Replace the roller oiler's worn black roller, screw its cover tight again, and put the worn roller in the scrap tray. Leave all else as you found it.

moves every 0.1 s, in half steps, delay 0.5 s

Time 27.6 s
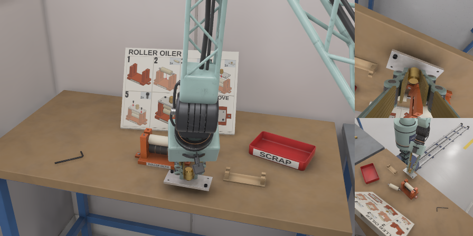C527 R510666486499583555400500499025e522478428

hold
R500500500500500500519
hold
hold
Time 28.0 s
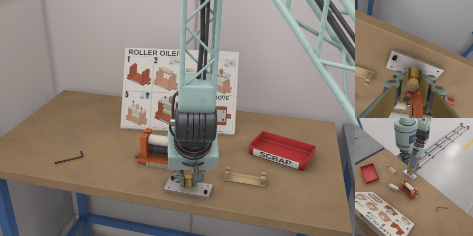C527 R510669486499584554400500499025e520481430

hold
hold
hold
R500496497
R499478486
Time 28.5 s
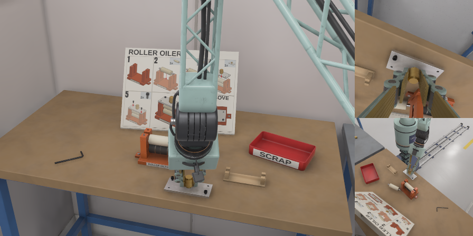C527 R510669486499584554400500499032e520481430

R498456475501504501500
R493442483501520511500
R486442504500540521500
R478452531499558531500
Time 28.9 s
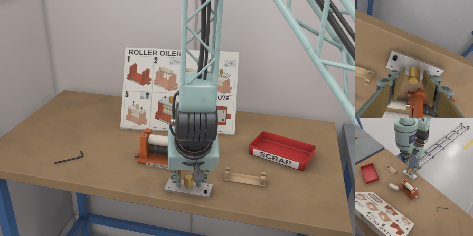C527 R510669486499584554400500499044e520481430

R469460550500570540500
R464470564501576544500
R462472570503576542500
R460478572503574542500
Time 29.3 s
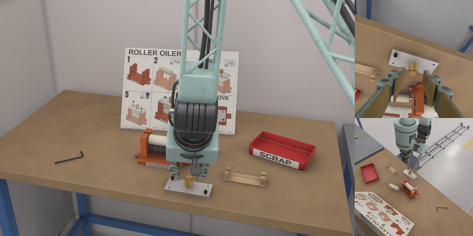C527 R509658484500583555401491513045e525472420

R460482572503574542500
R462486570504574544500
R464488567504574544497
R471492560504570541500
